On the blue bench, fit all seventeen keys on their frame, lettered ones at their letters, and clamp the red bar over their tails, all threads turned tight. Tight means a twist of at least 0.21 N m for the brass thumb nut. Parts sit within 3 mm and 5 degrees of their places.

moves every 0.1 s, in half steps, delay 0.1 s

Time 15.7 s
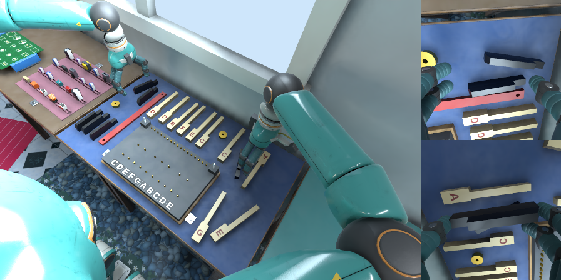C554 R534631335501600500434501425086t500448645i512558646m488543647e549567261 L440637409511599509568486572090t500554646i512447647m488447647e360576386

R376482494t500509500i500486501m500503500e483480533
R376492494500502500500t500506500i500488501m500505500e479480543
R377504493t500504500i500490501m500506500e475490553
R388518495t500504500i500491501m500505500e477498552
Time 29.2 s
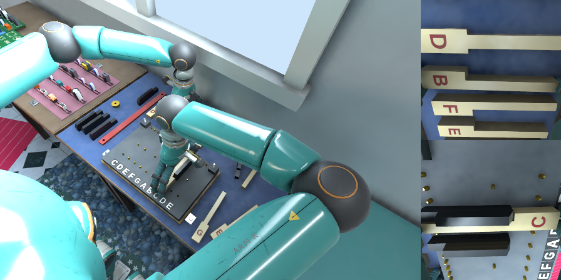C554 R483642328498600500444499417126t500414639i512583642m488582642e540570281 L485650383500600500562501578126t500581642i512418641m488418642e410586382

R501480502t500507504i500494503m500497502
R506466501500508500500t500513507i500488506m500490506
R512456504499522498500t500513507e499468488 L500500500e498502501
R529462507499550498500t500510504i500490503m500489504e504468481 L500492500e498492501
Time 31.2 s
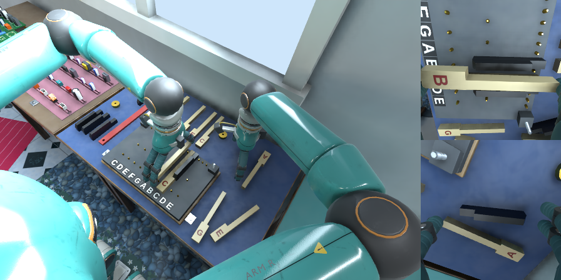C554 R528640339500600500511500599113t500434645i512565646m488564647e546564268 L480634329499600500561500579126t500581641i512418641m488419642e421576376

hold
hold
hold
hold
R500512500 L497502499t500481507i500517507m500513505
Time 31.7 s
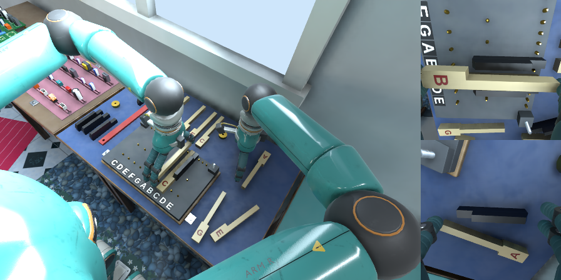C554 R529642339500600500515500599113t500434645i512565646m488564647e546565268 L480634329499600500561500579126t500582641i512418641m488419642e421575376

R501526502 L497506499t500482507i500516507m500512505
R501530502 L499512498t500483506i500515506m500511504
R501526502t500506500i500495500m500496500 L500516500t500484506
R500520500t500514500i500487500m500488500 L500518500t500485506i500514505m500510504
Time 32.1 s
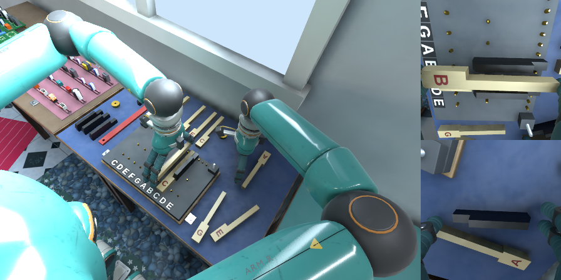C554 R529646339500600500514500599113t500434645i512565646m488564647e546567269 L480635329499600500561500579126t500582641i512418642m488419642e421576376

R500514500m500488500 L500518500
Rt500501501i500499501m500499501 L500518500
Rt500504501i500498501m500497501 L500516500
R500502500t500511501i500494501m500491501 L500514500
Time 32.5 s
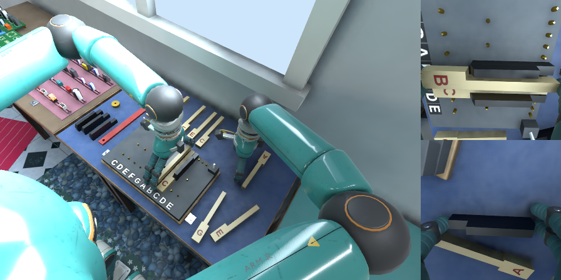C554 R529649339500600500514500599095t500443645i512554647m488557646e546568270 L480639329499600500561500579126t500582641i512418641m488419642e421579376

Rt500516501i500488501m500487501 L500512500
Rt500515500i500489500m500485501 L500512500
Rt500515500i500492500m500483501 L501510502
Ri500494499m500481500 L501506502
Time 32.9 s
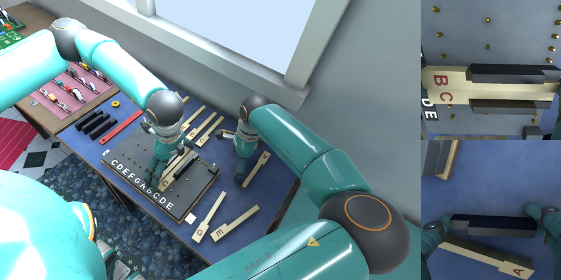C554 R529649339500600500514500599088t500447646i512546648m488558647e546569270 L480642329499600500561501579126t500582641i512418641m488419642e421580377

Rt500515499i500495499m500479500
Rt500513499i500498499m500482500
Rt500509500i500503500m500485501
Rt500505500i500506500m500487501
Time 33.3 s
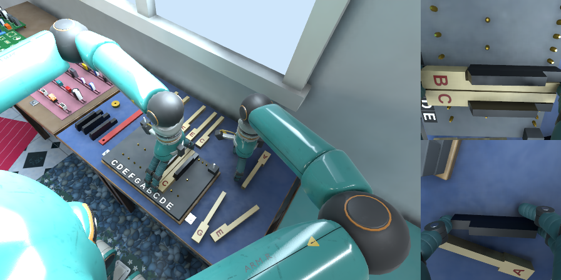C554 R529649339500600500514500599084t500448646i512540647m488559646e546569270 L480643329499600499561501579126t500582641i512418641m488418642e421581376

Rt500503500i500507500m500489501
R500498500t500502500i500507500m500491501 Lt500490504i500510504m500507503
R500490500t500502500m500492501 L500500500t500497502i500503502m500502501
R497480499500494500500t500502500i500504500m500493501 L500498500t500501500i500499500m500499500
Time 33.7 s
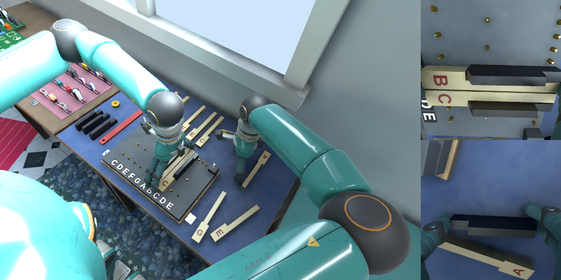C554 R529649339500600500514500599090t500446645i512548647m488558646e546569270 L480643329499600499561501579126t500582641i512417641m488418641e421581377

R492468498500480500500i500502500m500493501 L500496500t500502499i500498499m500498499
R485460496500462500500t500507501i500498500m500489501e497478495 L500492500t500503498i500497498m500497498
R476456492500440500500t500511501i500495500m500487501e497476492 L500484500t500503497i500497497m500497497
R468456488500420500500t500516500i500491500m500484500e497480495 L500476500t500499500i500505503m500504503
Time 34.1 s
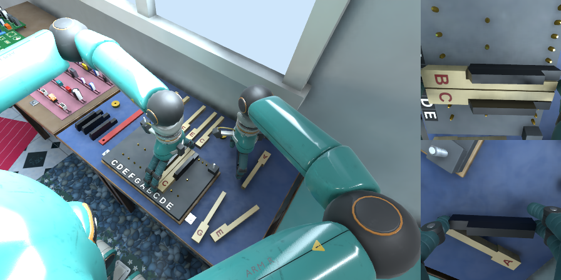C554 R526641338500600500493500600090t500445645i512549647m488557646e546565269 L480642329499600500561501579126t500585640i512415640m488415640e421580376

R462458487498408501500m500483501e498486494 L498458508t500501500i500512507m500511507
R459462486498402501500t500514500m500484501e498488497 L491444523t500502499i500511507m500510507
R459464486498398501500t500510500i500501500m500486501e496486501 L477448559i500511505m500512505
R459470486498396501500t500506500i500504500m500488501 L463464592i500511502m500513502
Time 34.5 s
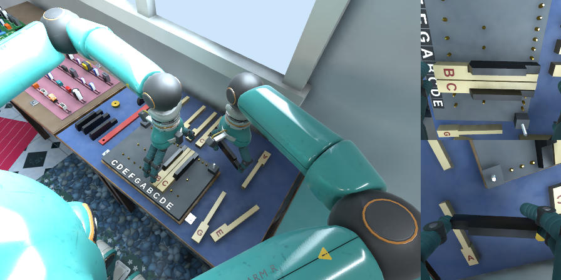C554 R518632336500600500430500572085t500447646i512541647m488558646e545562267 L478632333500600500561500579126t500587638i512424645m488423645e419575377

R458478487498396501500t500504500i500506500m500489501 L455480612498502501500i500507501
R458482487500396500500t500504500i500505500m500490501e496496505 L454488618i500505500m500504500e412494530
R458486485500394500500t500503500i500504500m500491501e496494508 L452496622500502500500t500496502i500502500e411494526
R458490485500394500500i500503500m500492501e495500511 L453504621t500488506i500509501m500507501
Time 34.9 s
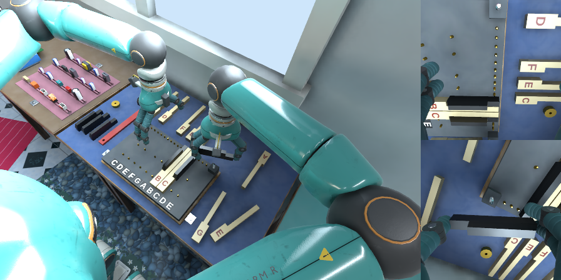C554 R509627333501600499400501500089t500446645i512547647m488558646e545560268 L469627358500600499562501578126t500587638i512433647m488435647e401573385

R458502485498396501500t500503501i500503500e498508511 L453510621501502502500t500488508i500502500m500501500
R459514486498398501500t500505501i500500499m500490501e497510514 L453514621501504502500t500484506
R465532487500412500500t500509501i500497500m500488501 L454520618t500489503
R472544490500430500500t500514500i500494500m500486500 L454526615502502499500t500494500
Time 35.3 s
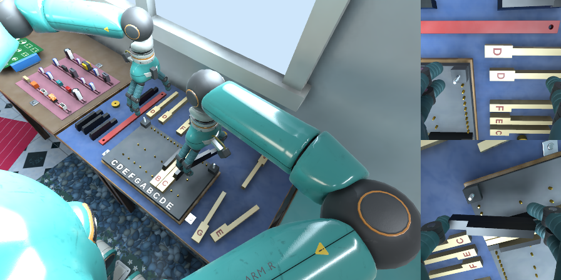C554 R500629329502600499429501430091t500445646i512549647m488557646e544561270 L458630385499600499564501577118t500572646i512437647m488436647e385574388

R484544494500458500500i500494500m500485500 L459538604t500496500
R493534497500484500500i500496500m500485501 L467546587500502500500t500496502i500504501m500504501
R500518500t500509500i500500501m500487501 L481542554t500498500i500499500m500500499
R500506500500500500500t500506500i500503500m500489501 L491532523t500496501i500503501m500503501
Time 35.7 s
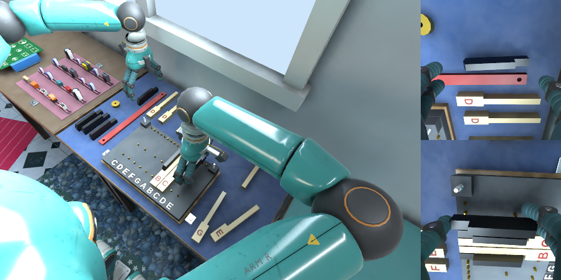C554 R497637328502600500450501414086t500447645i512543647m488558646e544567273 L450639406500600499565501576111t500566647i512437647m488437647e377578388

Rt500504500i500504500m500490501 L497518507t500501498i500498499m500498499
Rt500504500i500504500m500491501 Lt500501499
Rt500503501i500504500m500492501
hold
Rt500505501i500501500m500491501 L502502499
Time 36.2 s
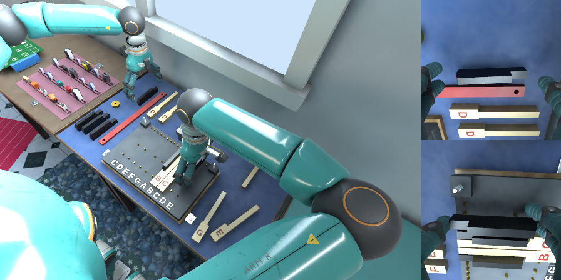C554 R497638328502600500450501414090t500445645i512548647m488557646e544567273 L449642407500600499565501576112t500566646i512436646m488436647e376580389

R501504497t500509500i500498500m500489501 L502514499
R499510496501500502500t500512500i500495500m500486501 L503526501
R501512497t500514500i500493500m500485501 L503530501
R502510499t500513500i500495500m500484501 L500526500t500495500i500505500m500505500
